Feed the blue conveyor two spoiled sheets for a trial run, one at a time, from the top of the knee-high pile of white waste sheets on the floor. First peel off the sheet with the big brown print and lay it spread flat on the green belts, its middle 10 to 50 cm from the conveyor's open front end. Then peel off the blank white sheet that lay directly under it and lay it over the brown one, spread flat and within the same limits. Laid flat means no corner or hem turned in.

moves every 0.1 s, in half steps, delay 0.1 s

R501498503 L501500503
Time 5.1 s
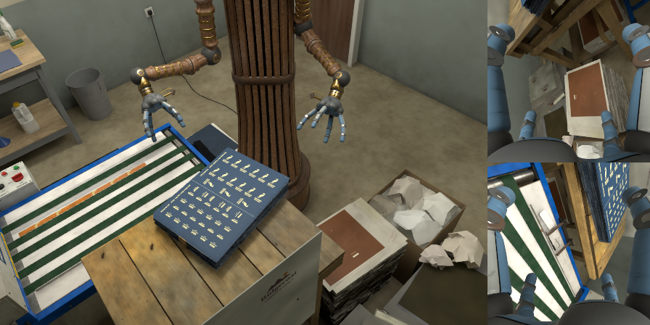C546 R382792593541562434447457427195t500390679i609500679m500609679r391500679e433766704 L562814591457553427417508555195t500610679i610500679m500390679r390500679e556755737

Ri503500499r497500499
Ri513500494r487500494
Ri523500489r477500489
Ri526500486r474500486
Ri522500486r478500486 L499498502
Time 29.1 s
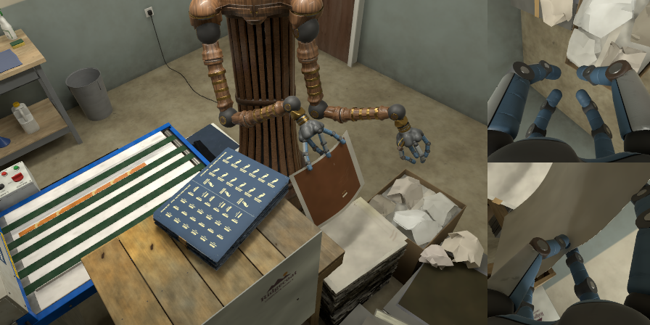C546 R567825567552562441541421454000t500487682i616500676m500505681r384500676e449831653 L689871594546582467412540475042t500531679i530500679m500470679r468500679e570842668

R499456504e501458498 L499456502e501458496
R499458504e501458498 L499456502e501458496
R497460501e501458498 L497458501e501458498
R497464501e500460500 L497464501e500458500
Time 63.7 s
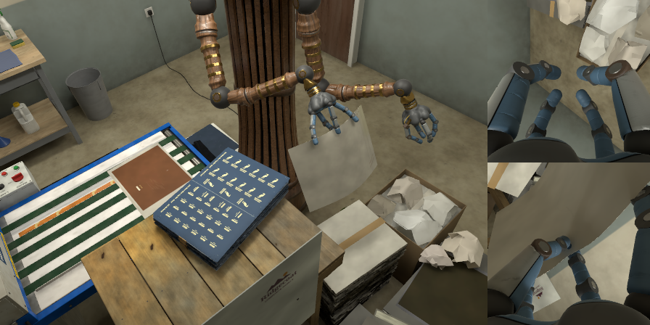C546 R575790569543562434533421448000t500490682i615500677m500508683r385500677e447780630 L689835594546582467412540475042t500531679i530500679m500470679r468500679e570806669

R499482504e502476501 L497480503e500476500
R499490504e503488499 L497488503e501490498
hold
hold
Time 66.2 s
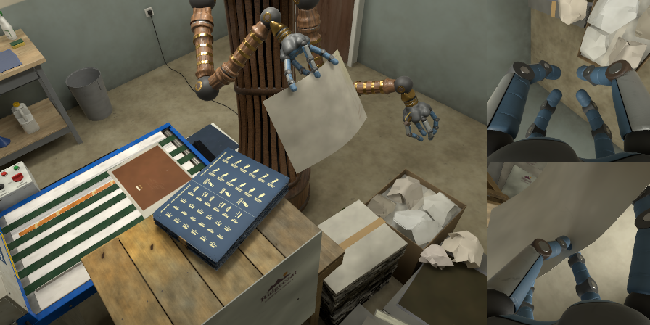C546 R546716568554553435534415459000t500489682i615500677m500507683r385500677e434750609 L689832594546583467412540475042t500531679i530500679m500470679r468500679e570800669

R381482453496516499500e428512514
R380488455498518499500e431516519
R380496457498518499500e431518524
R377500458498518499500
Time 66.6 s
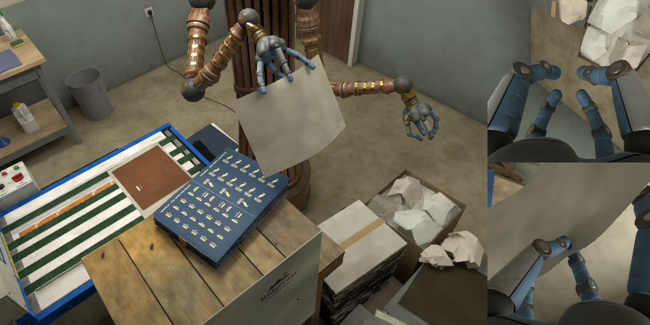C546 R520711558547551428528414457000t500489682i615500677m500507683r385500677e418753612 L689832594546583467412540475042t500531679i530500679m500470679r468500679e570800669

R376502460498518499500
R378506462500520500500
R377506464500520500500e443518534
R378508469500520500500e442518536
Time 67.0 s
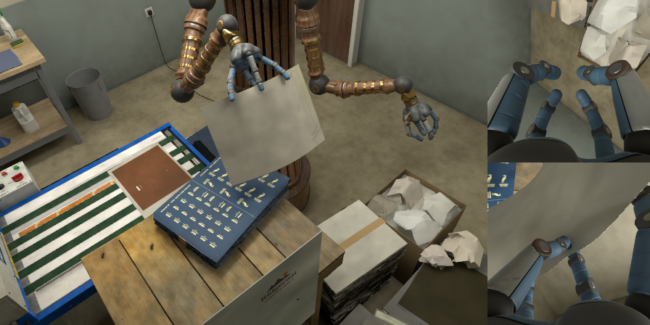C546 R493712548537550422521414454000t500489682i615500677m500507683r385500677e404758619 L689832594546582467412540475042t500531679i530500679m500470679r468500679e570800669

R377508470498522499500e448518538
R376508474498522499500
R374506480499522502500
R372506486499522502500
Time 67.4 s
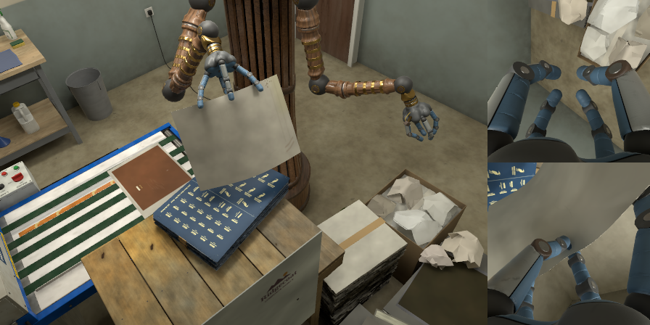C546 R465714541525550417514413452000t500489682i615500677m500507683r385500677e392763628 L689832594546582467412540475042t500531679i530500679m500470679r468500679e570800669

R373506490500522500500e460512539
R372504494500524500500e460510538
R372500500500524500500e465508535
R374498507500522500500e465506535
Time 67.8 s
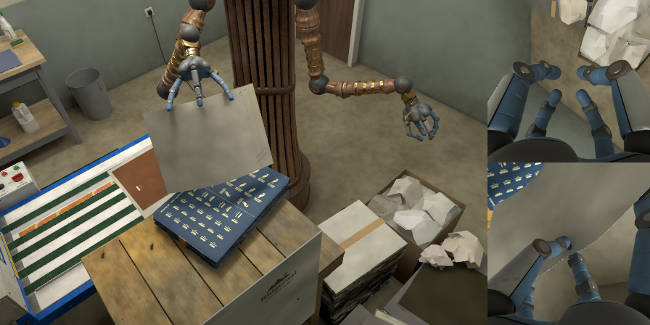C546 R437716538511550414506413451000t500489682i615500677m500507683r385500677e383766638 L689832594546582467412540475042t500531679i530500679m500470679r468500679e570800669

R372496513500522500500e465504535
R372492517500522500500e468502534
R375490522500522500500e469500532
R377486529500522500500e467498531
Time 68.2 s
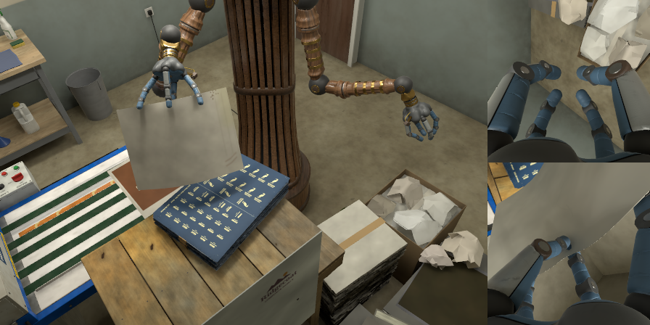C546 R408715541497550413498413450000t500489682i615500677m500507683r385500677e376768646 L689832594546582467412540475042t500531679i530500679m500470679r468500679e570800669

R378486534499522502500e467496531
R378486538499522502500e470496532
R379486541500524500500e472498535
R380490545500524500500e474498536
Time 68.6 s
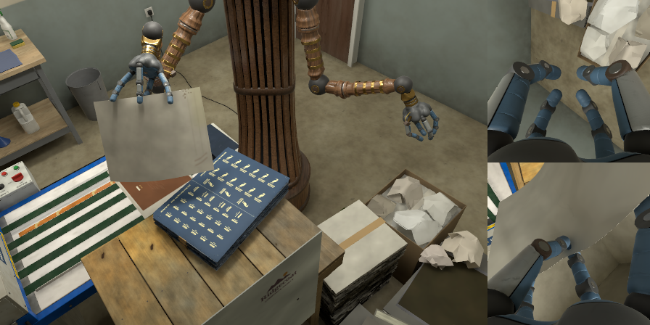C546 R380713548483550415490413451000t500490682i615500677m499507683r385500677e369768654 L689832594546582467412540475042t500531679i530500679m500470679r468500679e570800669

R381494548500522500500e477504539
R385502551500524500500e483510541
R388510554497526501500e490516545
R393528558497528501500
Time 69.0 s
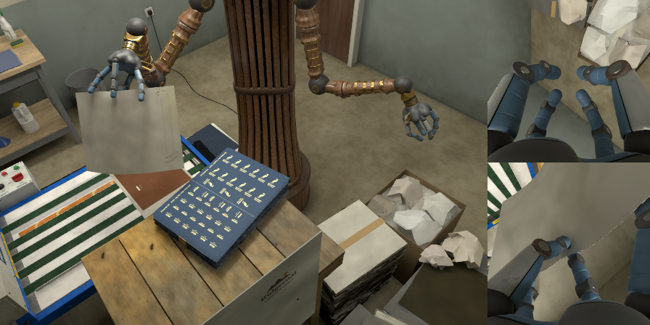C546 R354712558469550419482413454000t500490682i615500677m499507683r385500677e364768663 L689832594546582467412540475042t500531679i530500679m500470679r468500679e570800669

R402546561499528502500
R420568558499528502500
R438590554497528501500
R460608546497526501500e595576558
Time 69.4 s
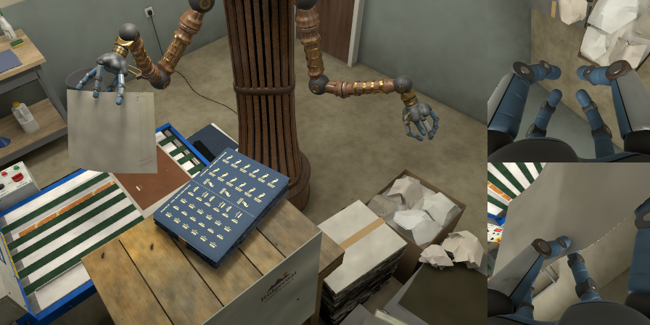C546 R332722571453549426473413459000t500490682i615500677m499507683r385500677e368778675 L689832594546582467412540475042t500531679i530500679m500470679r468500679e570800669

R476616541499524502500e610574555
R489622534499522502500e626568547
R499626529499520502500e633560543
R505624523500518500500
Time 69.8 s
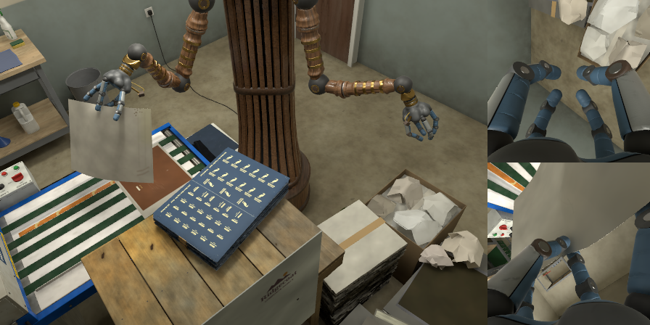C546 R324747580440548435467412466000t500490681i615500677m499507683r385500677e392794687 L689832594546582467412540475042t500531679i530500679m500470679r468500679e570800669

R508622520500516500500
R511618516502512501500
R512614514503510499500
R511608512503508497500
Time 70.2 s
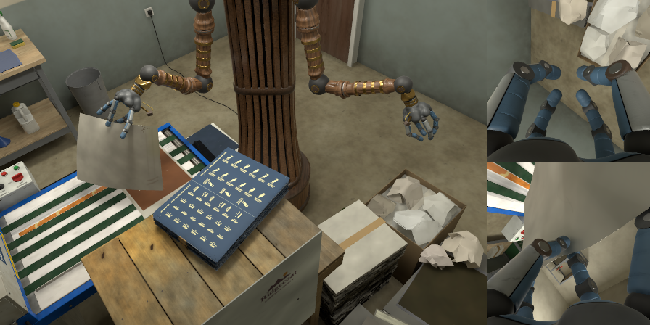C546 R325774585433548443464412469000t500490681i615500677m499508683r385500677e419802694 L689832594546582467412540475042t500531679i530500679m500470679r468500679e570800669

R513604513504504495500
R525594521504502493500
R538584533504500493500
R547576543504500493500e593494518
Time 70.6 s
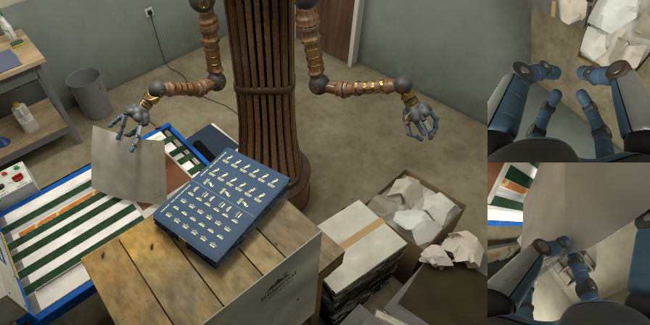C546 R329797588433552447459414468000t500490681i615500677m499508683r385500677e437803698 L689832594546582467412540475042t500531679i530500679m500470679r468500679e570800669

R552572546507502492500e594490516
R553570545507502492500
R552570542504500493500
R549572543504500493500
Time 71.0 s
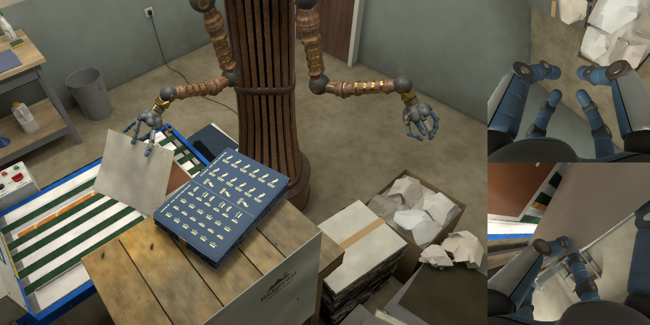C546 R340813597436558449455418464000t500490681i615500677m499508683r385500677e457801702 L689832594546582467412540475042t500531679i530500679m500470679r468500679e570800669

R547572543506500494500
R545572542506500494500
R544572540506500494500e555478518
R542574539504500493500e550478514
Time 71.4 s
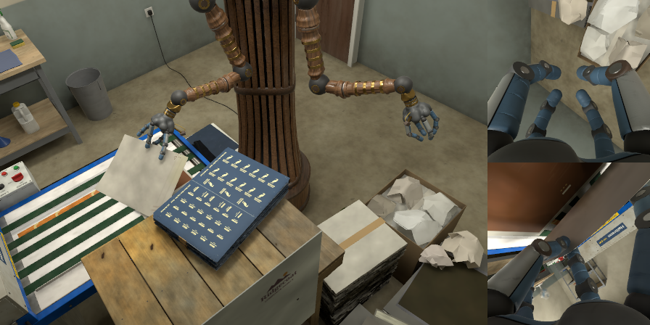C546 R351829606439562451451422461000t500490681i615500677m499508683r385500677e472797708 L689832594546582467412540475042t500531679i530500679m500470679r468500679e570800669

R539576536504502493500
R536576533504502493500
R532572530504500493500e530486504
R526568523504500495500e525488495
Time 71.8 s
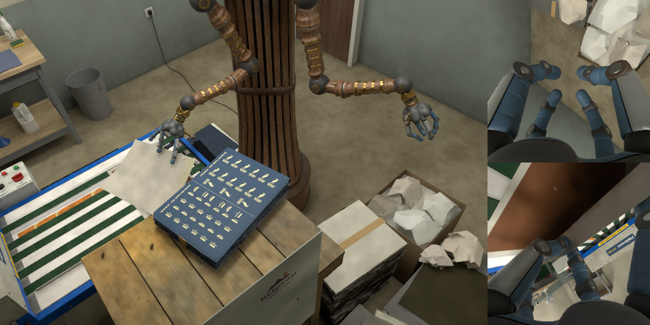C546 R361846613441567454447426459000t500490681i615500677m499508683r385500677e482792711 L689832594546583467412540475042t500531679i530500679m500470679r468500679e570800669

R521564519506500496500e513492498
R515556518504500495500e504498499
R510546514
R506526508501500498500
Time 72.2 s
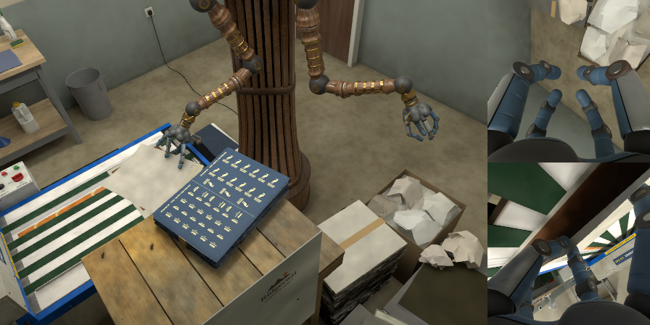C546 R366861617444570456445429457000t500490681i615500677m499508683r385500677e486790711 L689832594546583467412540475042t500531679i530500679m500470679r468500679e570800669

R501508503
hold
hold
R499502502507500504500
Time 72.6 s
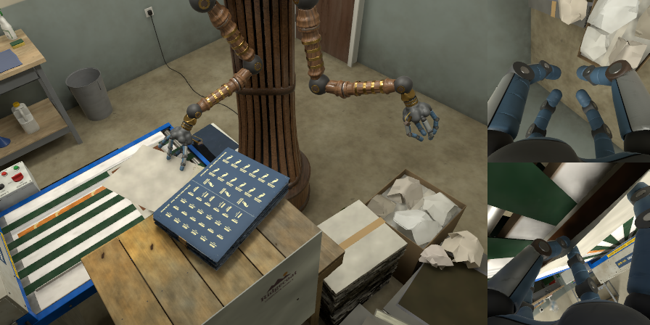C546 R367864618444570456445429456000t500490681i615500677m499508683r385500677e486791712 L689832594546582467412540475042t500531679i530500679m500470679r468500679e570800669

R500506500512500508500
R500508500512500508500
R500506500511500510500
R500504500510500508500
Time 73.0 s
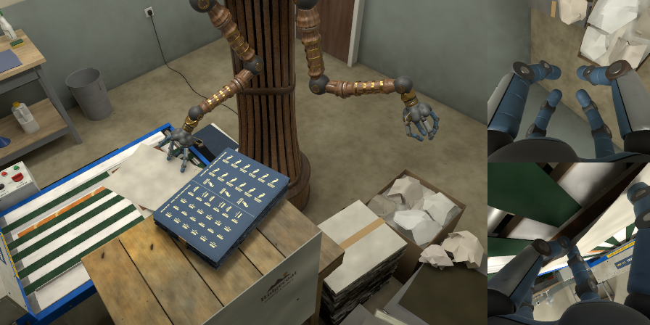C546 R367865618441571462449430451000t500490681i615500677m499508683r385500677e487790708 L689832594546582467412540475042t500531679i530500679m500470679r468500679e570800669

R500502500507500504500
R499502504503502503500
R500502506501506503500
R503502509502510501500
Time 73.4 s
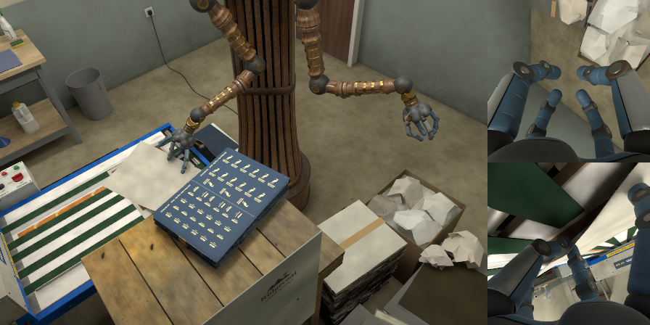C546 R367866618438570465451430448000t500490681i616501677m499508683r385500677e489789706 L689832594546582467412540475042t500531679i530500679m500470679r468500679e570800669

R506502513502514501500
R510502516502518501500
R510502514502518501500
R512502514502520501500
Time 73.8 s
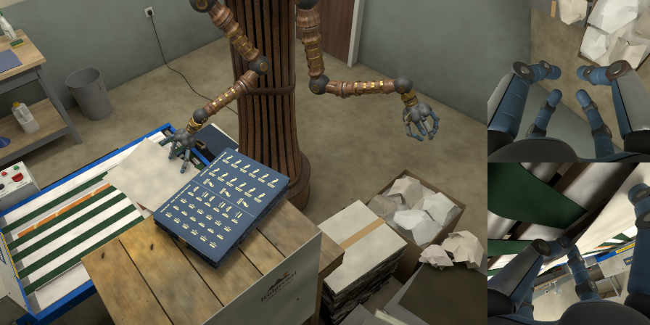C546 R369866621435570472445430454000t500490681i616502677m499508683r385500677e495786700 L689832594546582467412540475042t500531679i530500679m500470679r468500679e570800669

R512502514502520501500
R509502511502520501500
R504500506502518501500e523470442
R498500499501514503500e510482457
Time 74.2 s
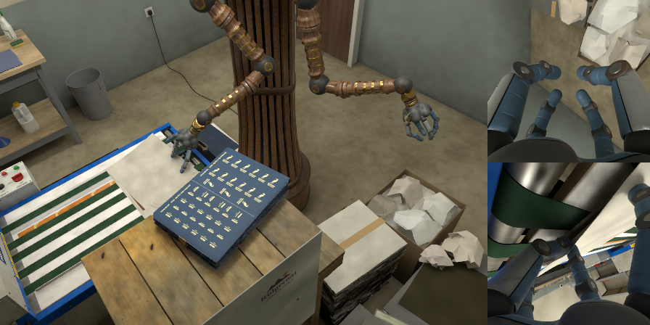C546 R372866623432571481439431462000t500490681i615502677m499508683r385500677e502779688 L689832594546582467412540475042t500531679i530500679m500470679r468500679e570800669

R491502495501512503500e501492465
R485502493e492504479
R484500491e484510493
R485500493e484512499
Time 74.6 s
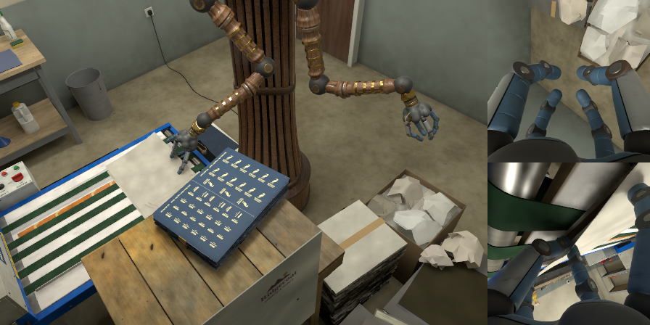C546 R370866621430570485437430466000t500490681i615501677m499508683r385500677e502778683 L689832594546582467412540475042t500531679i530500679m500470679r468500679e570800669

R489500496e485512506
R492498499495502496500
R496496501489502494500
R496492505483500494500
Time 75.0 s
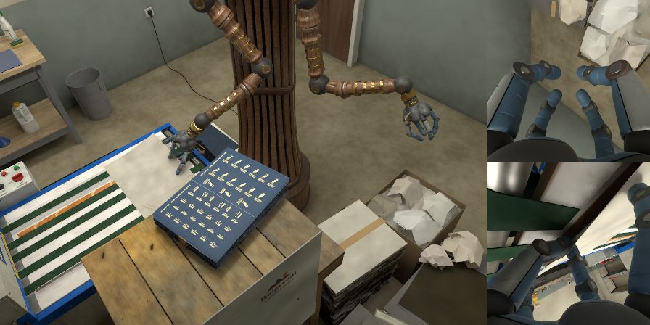C546 R369866620431571484436430468000t500490681i615501677m499508683r385500677e498781686 L689832594546582467412540475042t500531679i530500679m500470679r468500679e570800669

R498488506481500494500
R497492503487500496500
hold
hold
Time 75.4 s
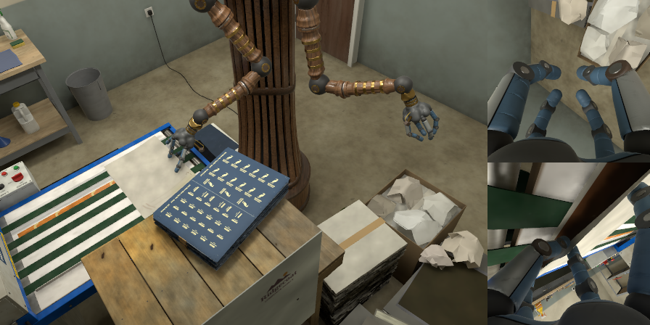C546 R369864620433571476434429476000t500490681i615500677m498508683r385500677e497783693 L689832594546582467412540475042t500531679i530500679m500470679r468500679e570800669

R499500502
hold
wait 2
R497500503
hold
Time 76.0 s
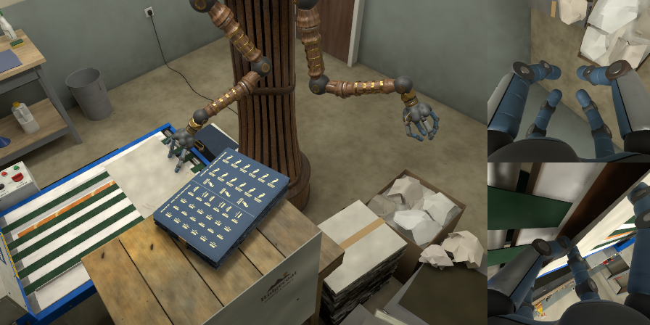C546 R369864620433571476434429476000t500490681i615500677m498508683r385500677e497783693 L689832594546582467412540475042t500531679i530500679m500470679r468500679e570800669

hold
hold
R499496502t500515491i503500499m502478488r497500499
R499492504501502498500t500497497i514500493m502498496r488500494
R501490504t500481499i519500489m502521498r478500488
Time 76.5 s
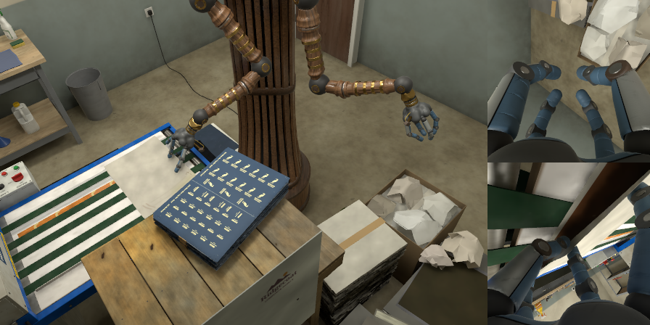C546 R368864620433571476434429476000t500490681i616500677m498508683r384500677e497783693 L689832594546582467412540475042t500531679i530500679m500470679r468500679e570800669

R501488504501498498500t500475500i521500487m502527496r479500487
R503488505501496498500t500476499i518500487m501532497r484500489
R506490508501494496500i512500491m500519499r488500491
R510494514502490494500t500495499i507500494
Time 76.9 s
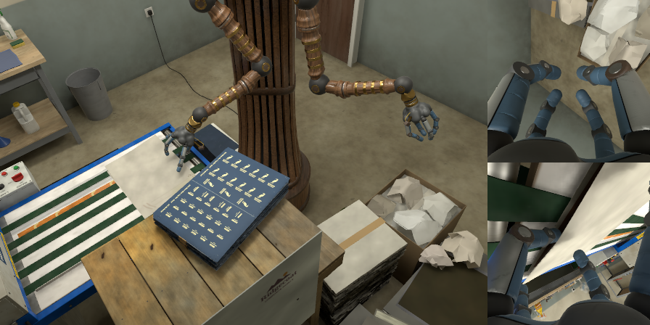C546 R369861621434572476433430475043t500467680i639500664m500529679r362500664e498783694 L689832594546582467412540475042t500531679i530500679m500470679r468500679e570800669

R515494518502488494500i504500497m500502501
R522490524505482491500t500501500r499500499
R525484527506476487500
R522474524507474485500e490506545
